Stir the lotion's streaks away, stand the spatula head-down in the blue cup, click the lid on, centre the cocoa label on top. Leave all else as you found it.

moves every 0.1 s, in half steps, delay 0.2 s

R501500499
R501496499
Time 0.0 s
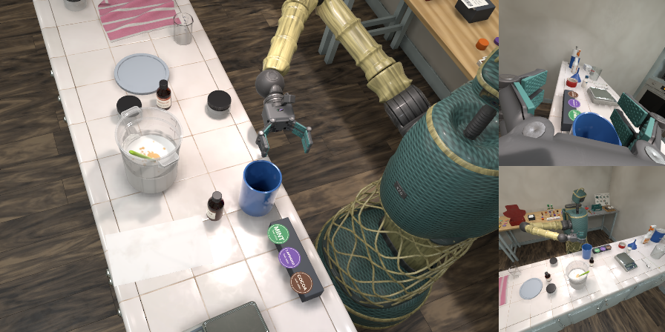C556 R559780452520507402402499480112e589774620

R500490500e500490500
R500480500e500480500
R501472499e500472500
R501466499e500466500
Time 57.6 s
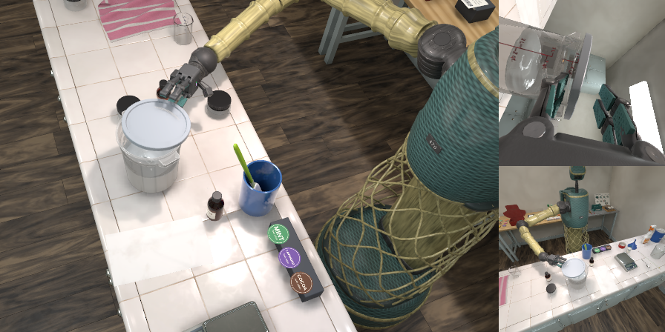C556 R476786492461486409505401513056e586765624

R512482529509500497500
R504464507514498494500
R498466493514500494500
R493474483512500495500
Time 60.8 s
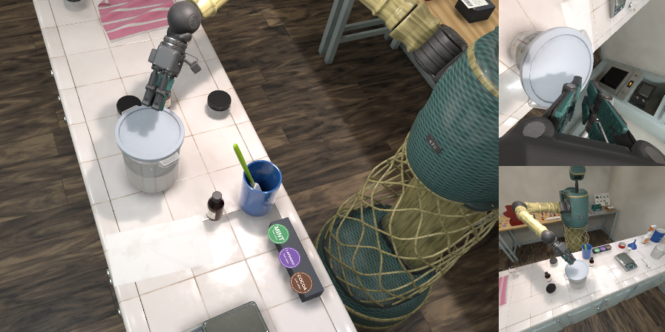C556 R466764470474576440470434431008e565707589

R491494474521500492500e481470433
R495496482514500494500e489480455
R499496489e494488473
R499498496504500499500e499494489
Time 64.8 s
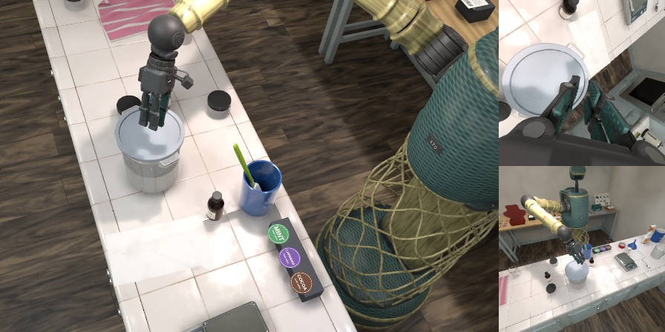C556 R469761453491591460452460422028e558694559

R535458427509516469513e490490411
R533462426509514469500e491492407
R529462432509514471506e493496412
R525472447507512477500
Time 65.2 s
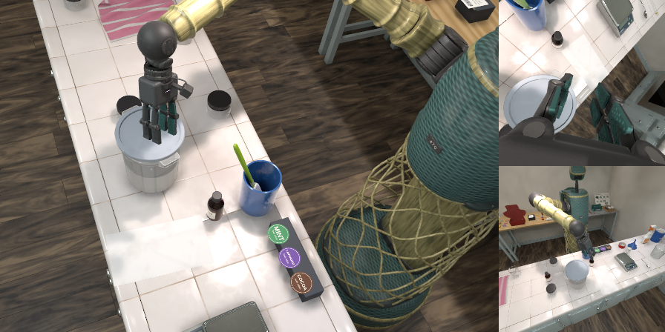C556 R476751437509594466436479426052e556691539

R517480465505506485500
R509490484502502492500
hold
hold
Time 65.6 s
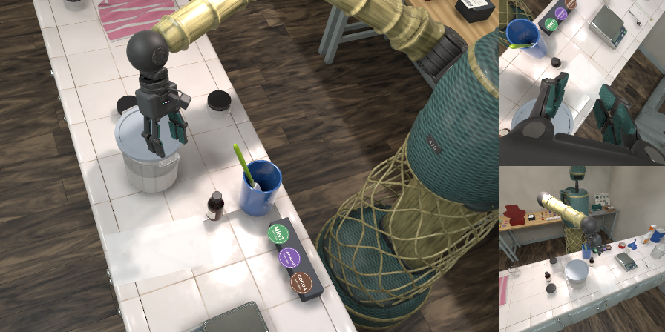C556 R481746427521593470429493430056e555691528

hold
hold
R506502495
R514510488499500496500
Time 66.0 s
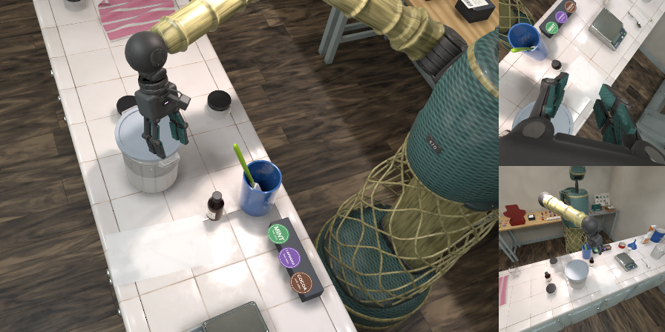C556 R481746427521593470429493430056e555691528

R526522477501502490500e499502483
R539536462503502484500e499502468
R553548449504500480500e500504458
R565556445505502476500e500506452
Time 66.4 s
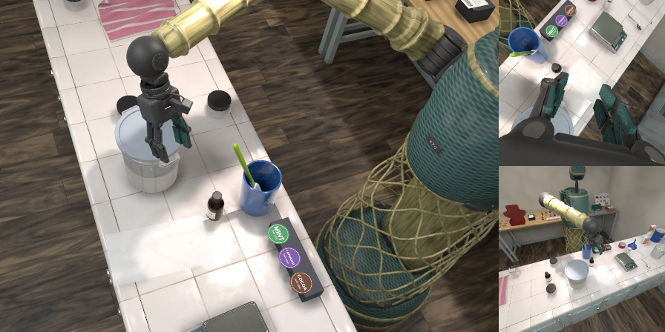C556 R484749424526592470428497431056e555691524

R575562439504504472500e502506444
R582568437506506468500e503506436
R591574436508506467500e503510430
R595576435511508466500e506512426
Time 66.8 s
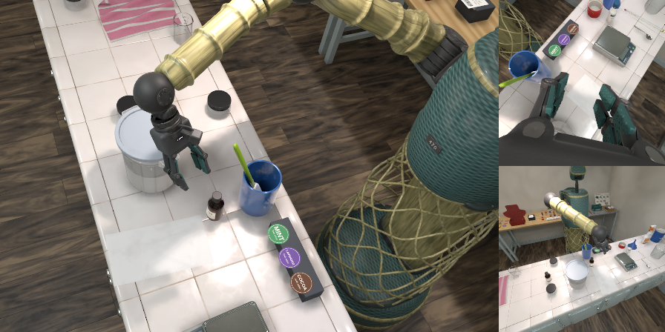C556 R499762411542586472428513432056e555692512

R596578437511512464500e509516423
R595576441514514462500e514516421
R592572446514516462500e514518421
R589570450515518465500e517518424
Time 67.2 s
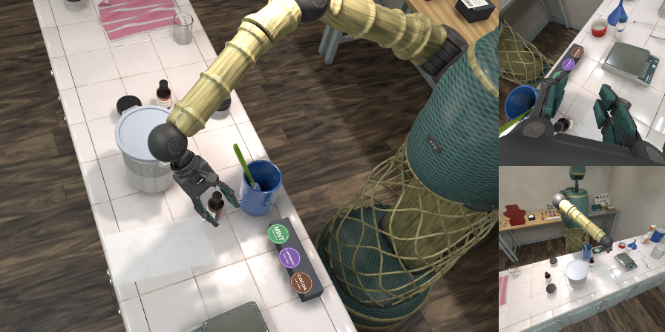C556 R520779397562574475430538440056e557695495

R581568454514518467500e518520426
R572562457515520471500e519518431
R564556463515520473500e522516436
R556550469513518477500e522516442
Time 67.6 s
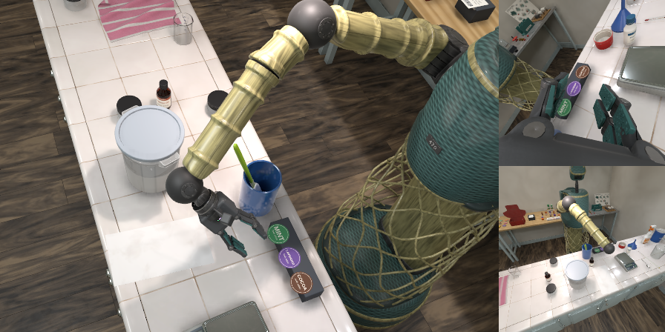C556 R540796385577557473437564457056e561699479

R546544472513518479500e520516448
R539538476512516483500e519516451
R529532480510514486500e518512462
R522526484507512490500e515508473
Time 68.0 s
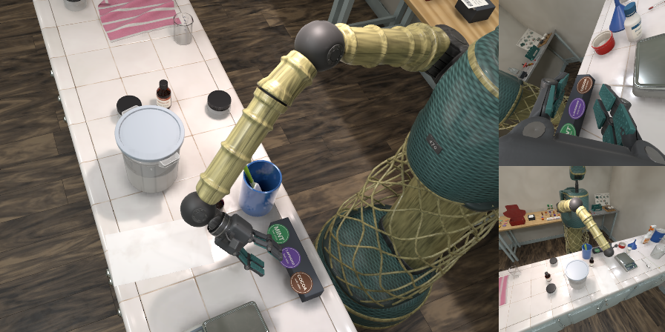C556 R549805379582548468443577470056e566703467

R516518490504508493500e510506480
R510510495503504497500e506504487
R505504497e504500495
hold
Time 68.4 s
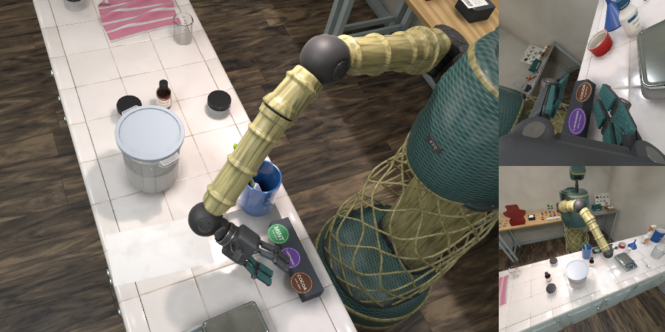C556 R554810376582544464447582478056e568705462

hold
hold
hold
hold
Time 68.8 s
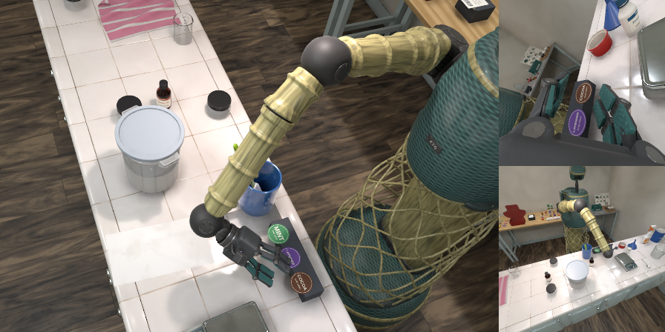C556 R554810376582544464447582479056e568705462

R499500502
hold
hold
hold
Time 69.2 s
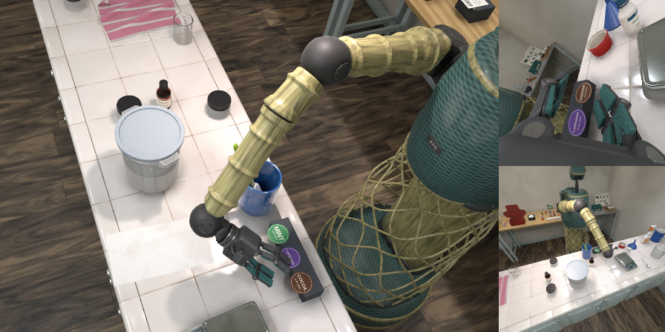C556 R554810376582544464447582479056e568705462

R505504497
R512512495
R523522492
R530528490
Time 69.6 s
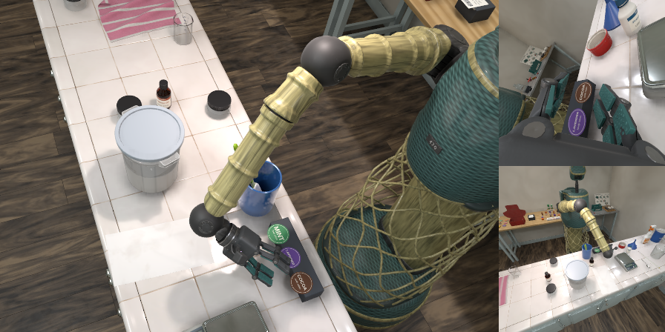C556 R554811376582544464447582479056e568705462

R533530487
R531526487
R529522488
R528520490
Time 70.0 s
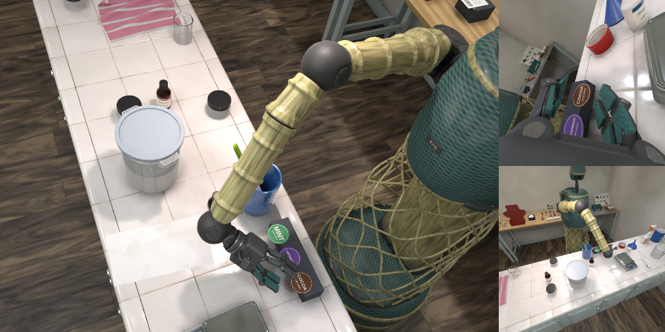C556 R562818373582544464447582478056e569707459

R526516491
R519512491
R512508493
R509504497
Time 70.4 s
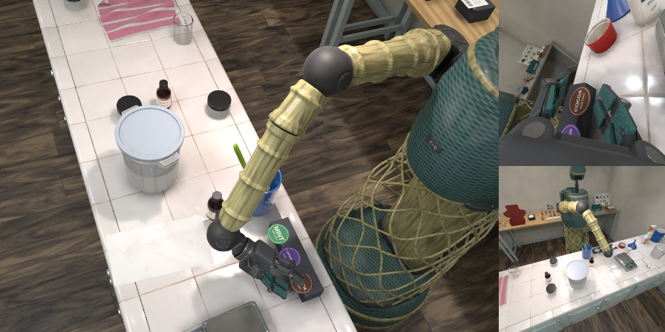C556 R566821371582544464447582479056e570709457

hold
hold
R500500500500500500462
hold
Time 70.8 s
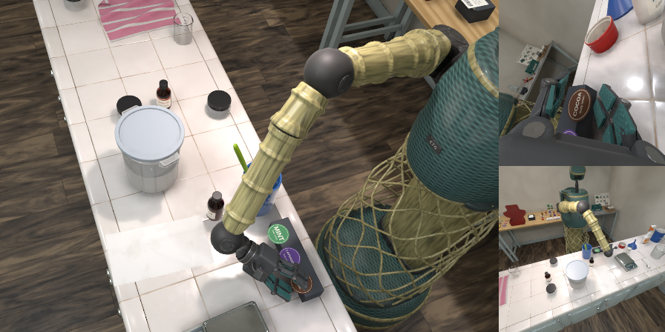C556 R568822371582544464447582479056e570709456

hold
R500498500
hold
hold
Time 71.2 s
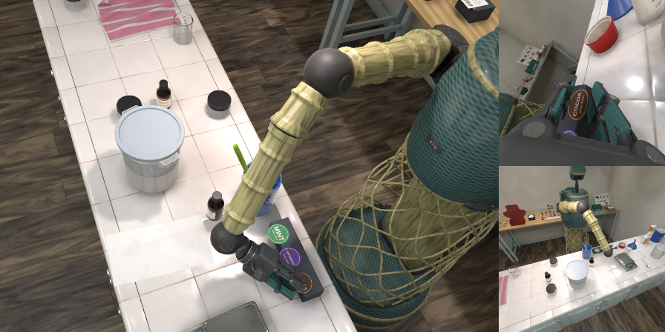C556 R568822371582544464447582479018e570709457

R500500500500500500482
hold
hold
hold
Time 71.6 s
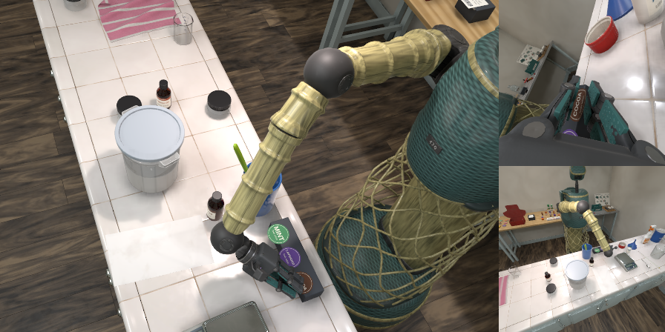C556 R568822371582544464447582479012e570709457

R504496501502500501500
R502498501508500502500
R502500499515500507500
R505500497522500509500
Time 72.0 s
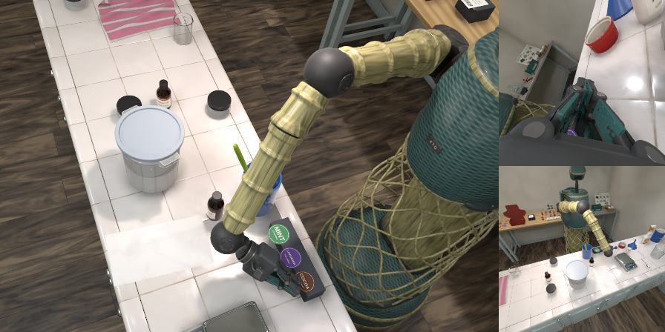C556 R568822371582545464446582480000e571708456

R507496498526500512500e533472473
R508492500522500511500e523474486
R508488502515500507500e514478496
R506492502508500502500e506488500
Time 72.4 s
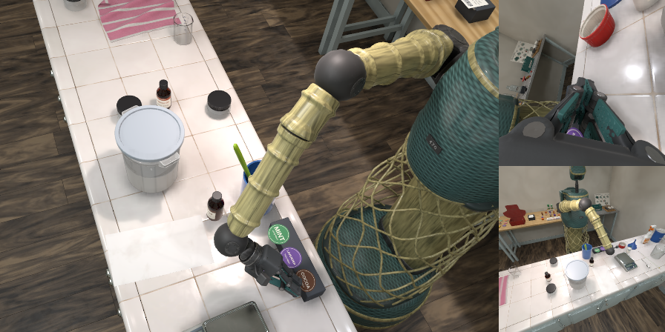C556 R569821370578556472441580493000e577702451

hold
hold
R500498500
hold
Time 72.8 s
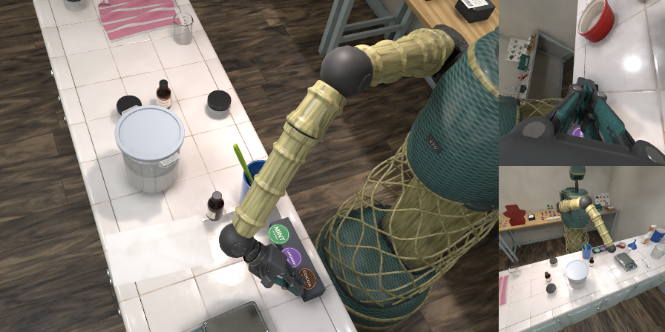C556 R570820371577558475439579497000e578701451

hold
R500488500
R498472501
R491450510499504502500
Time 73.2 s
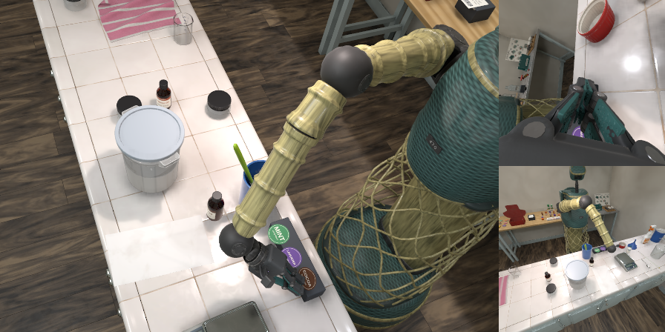C556 R570820371577558475439579497000e578700451

R482432519499508502500
R465424531499514502500
R452426542497518503500
R443428550496520505500
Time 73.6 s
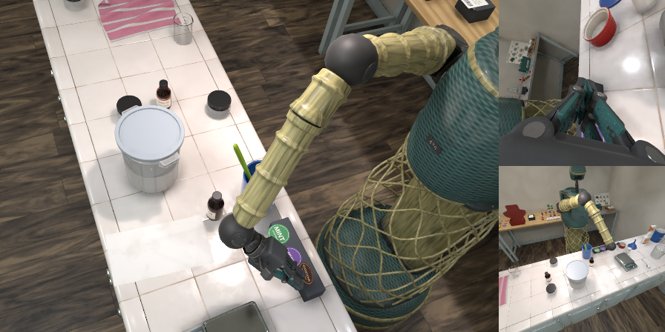C556 R567808374575559471438579499000e580689458

R440428553496522505500
R439428555498524506500
R437428554498524506500
R436428553496524505500
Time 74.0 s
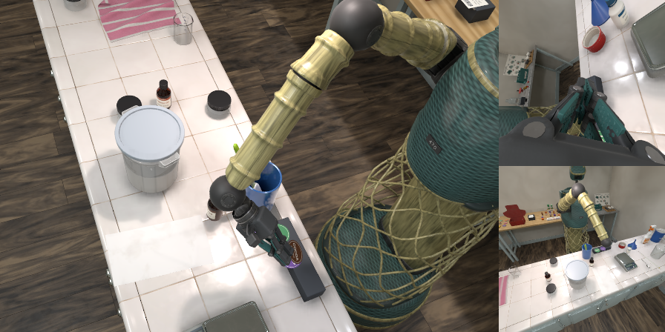C556 R554792384567561458436576508000e580675472

R437430554496524505500
R437430554496524505500
R437432554498524506500
R437438556498524506500
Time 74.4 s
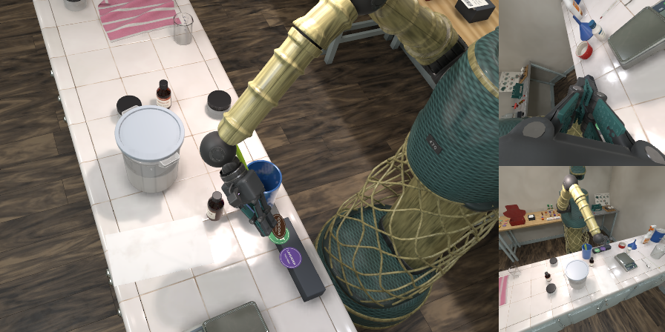C556 R540776396556562445435574518000e582663487

R437446556496524505500
R432454557496524505500e511472547
R432458559498524508500
R432466559498524508500
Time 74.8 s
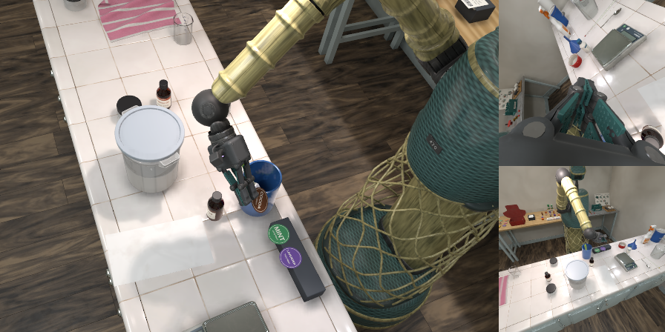C556 R526763409542563434437572528000e584656499

R431472561496524505500
R428480564496524505500
R424486563496524507500
R426492565498524508500
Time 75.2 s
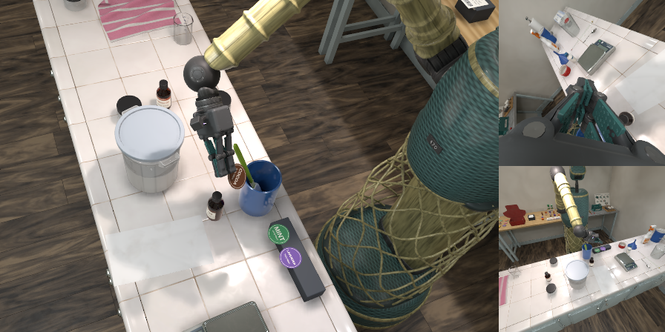C556 R511757422527562427439570538000e585653510

R428498564498524506500
R423506566498526506500
R421514568496526505500
R422518570496524507500
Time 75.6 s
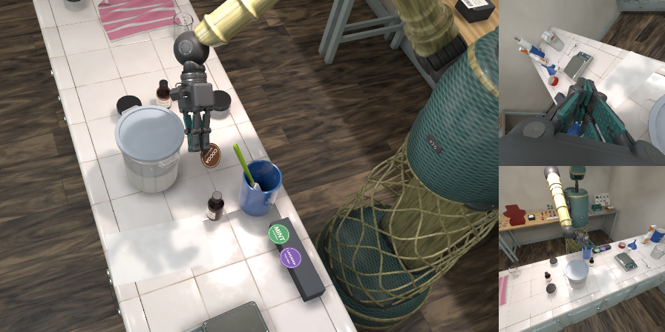C556 R495755437510562422444568547000e582654519

R422522570496524507500e479522535
R420524570498526508500e475526532
R423524566498524506500e475528534
R431522561498522506500e477526533
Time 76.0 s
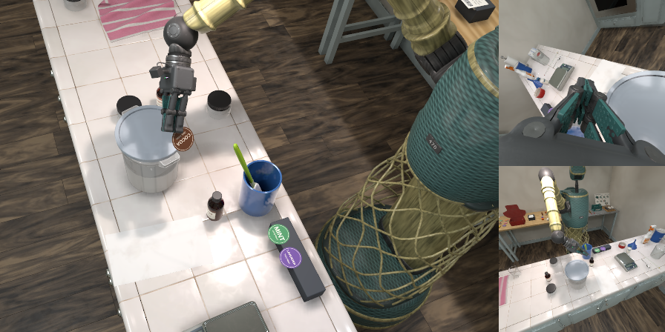C556 R475760454490559420451567556000e576660528

R440520553498520506500e481524528
R459514538499514504500e486518519
R477506520499508504500e492510512
R492500506499504502500
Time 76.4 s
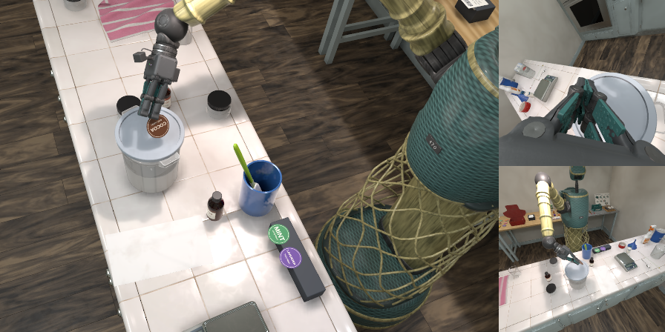C556 R462765465479558421457567561000e572665534

hold
hold
R501500498
hold
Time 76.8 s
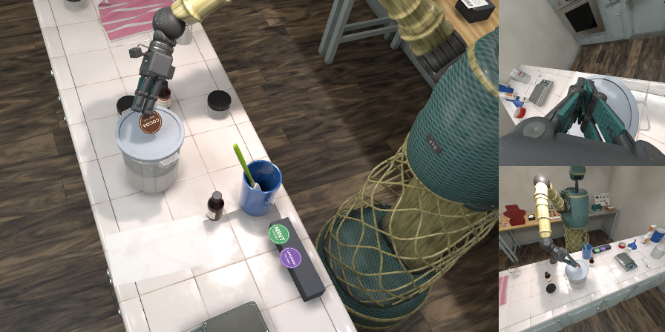C556 R460765467476557421458567561000e572665534

hold
hold
R503498497
hold
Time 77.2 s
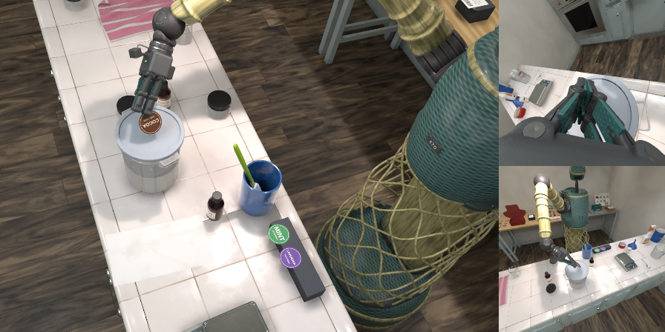C556 R460765467476557421458567561000e572666534

hold
hold
R502510494
R503522490501500502500
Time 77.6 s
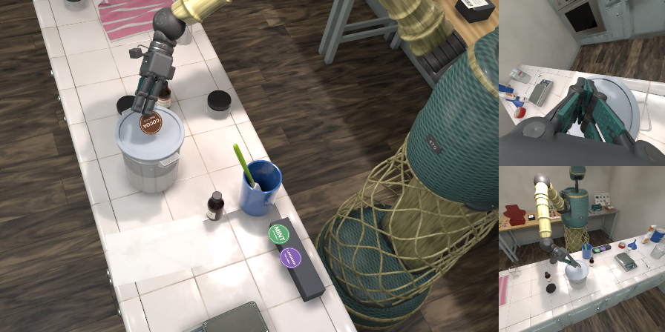C556 R460765467476557421458567561000e572665534

R502528494505500504500
R500528500511500505500
R499522504517500512500
R499516502524500518500
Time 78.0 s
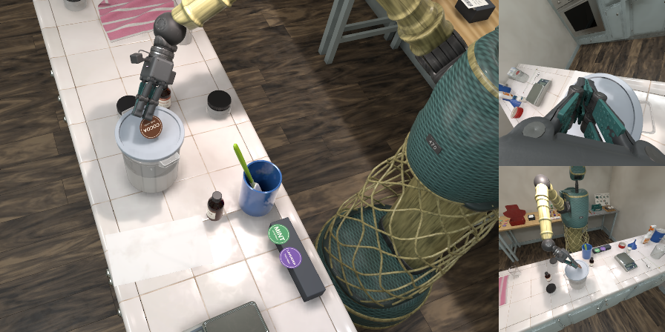C556 R460770466475559423457564563000e570667532

R502516501528500519500
R502520499528500519500
R501522496526500518500
R503522497523500515500
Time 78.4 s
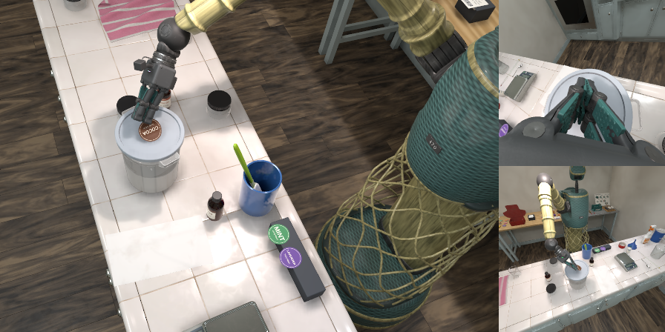C556 R460774466467568434450547573000e573663526

R502518499514502509500
R502512499507502504500
R501512498
R501514498501500498510
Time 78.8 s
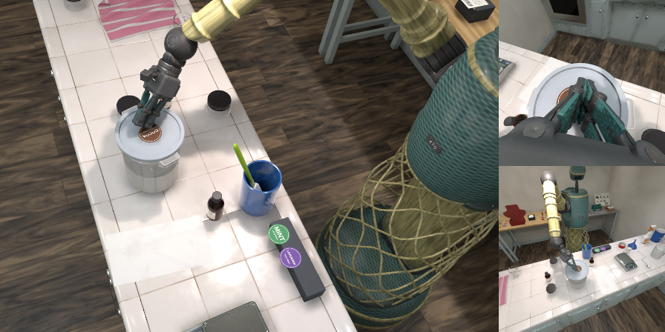C556 R460778466460572444446531578000e575662521

R500512500501500498507
R501512498
hold
hold
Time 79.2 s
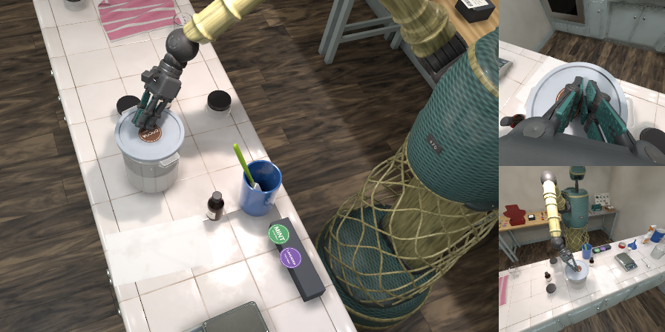C556 R460779466460573444446530579012e575662521

hold
hold
R498494501
R497480503
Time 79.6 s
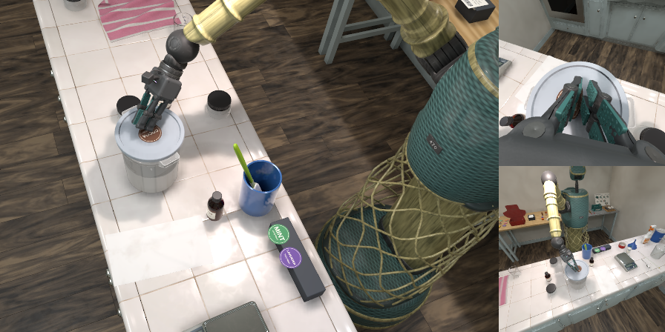C556 R461779466460573445446530579012e575662521

R494464505500500500500
R497458503504498499495
R504472493516498501500
R507494483527498502491
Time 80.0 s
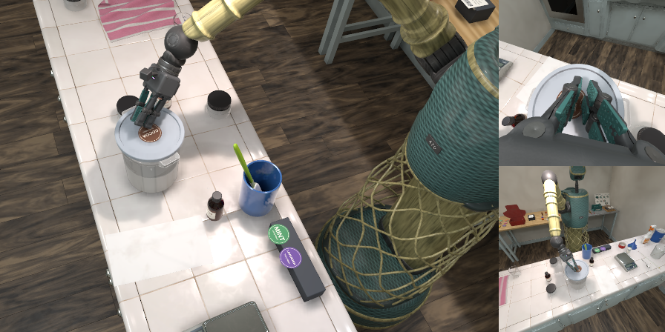C556 R459774467460573445446530579013e577659518

R510506476530498503500
R510510476530498503500
R507516485522498503500
R504524493512498502500
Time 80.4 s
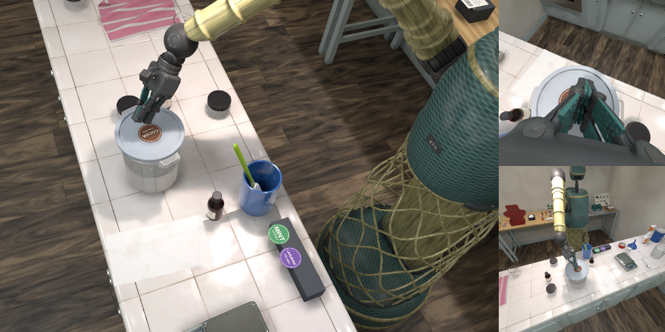C556 R461773463460582458444514582000e583658496

R502532501
R499532502
R500524500
R503514497
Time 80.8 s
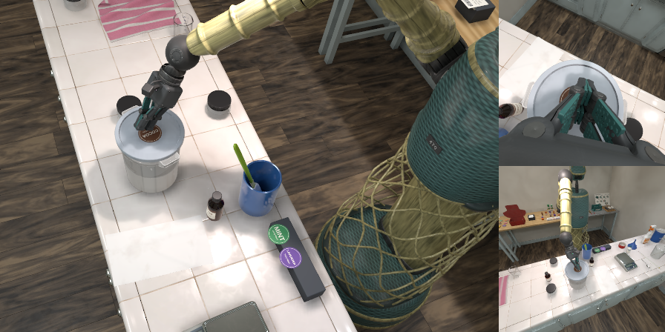C556 R462779462460584465443507582000e582661492

hold
hold
R501500496
R501486498501500498505
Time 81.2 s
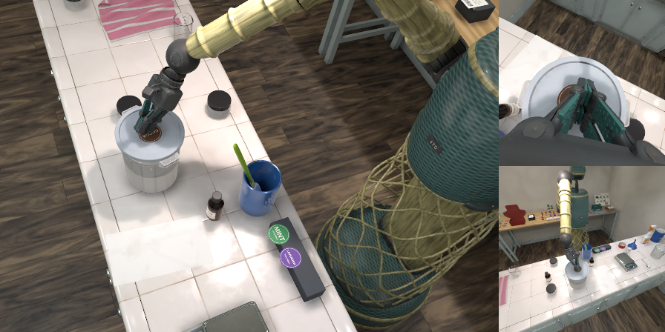C556 R462779462459584465443507582000e582661492

R502460499
R505436504500500500540
R512432510499500502534
R513442512500500500540
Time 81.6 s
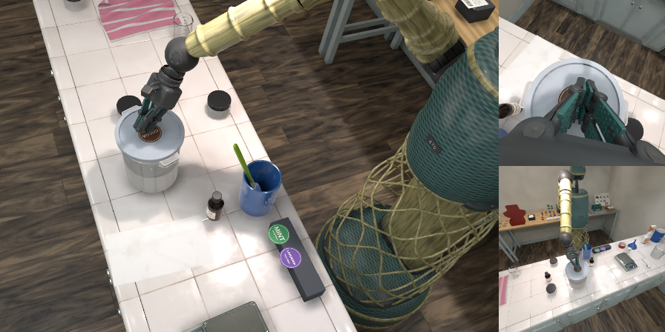C556 R462774462460585465443507582017e586658491

R512450514500500500534
R510452514500500500540
R512456514500500500527
R511462512500500500521
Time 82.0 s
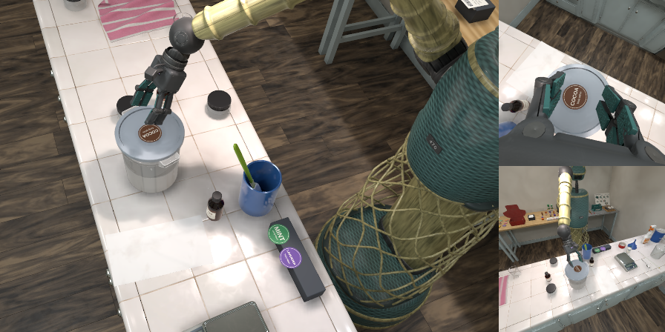C556 R464762465459584465443507582082e592652492

R508474507
R503484503
hold
hold
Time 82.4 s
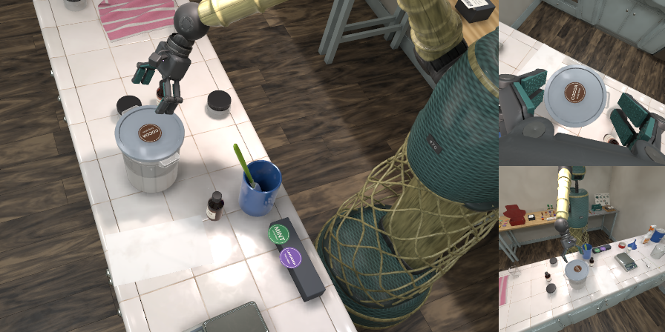C556 R466754467459584465443507582112e596649492

R502500501
hold
hold
hold
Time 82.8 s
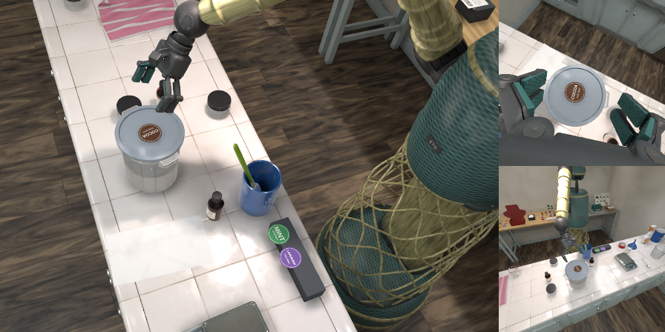C556 R466754468459584465443507582112e596649492

hold
hold
hold
hold
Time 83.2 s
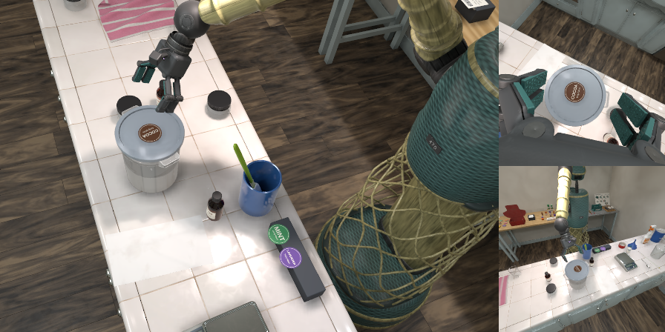C556 R466754468459584465443507582112e596649492

hold
hold
hold
hold
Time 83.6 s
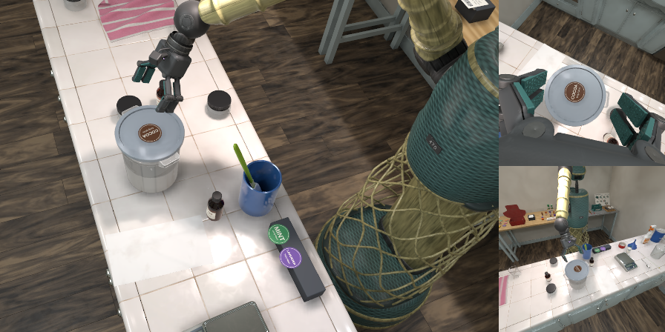C556 R466754468459584465443507582112e596649492

hold
hold
hold
hold
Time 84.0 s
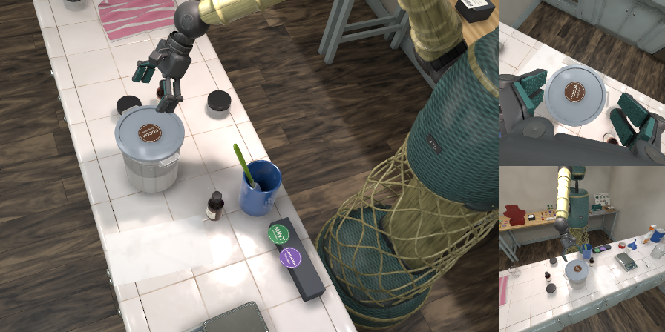C556 R466754468459584465443507582112e596649492

hold
hold
hold
hold
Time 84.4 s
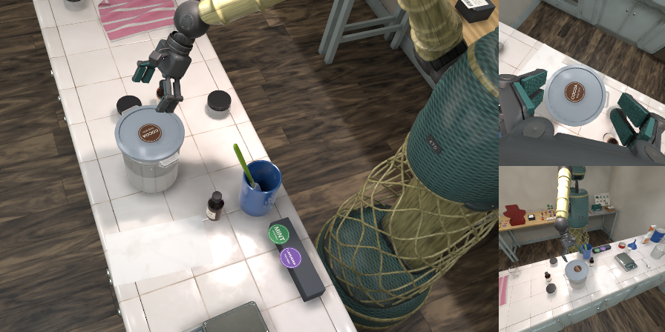C556 R466754468459584465443507582112e596649492

done
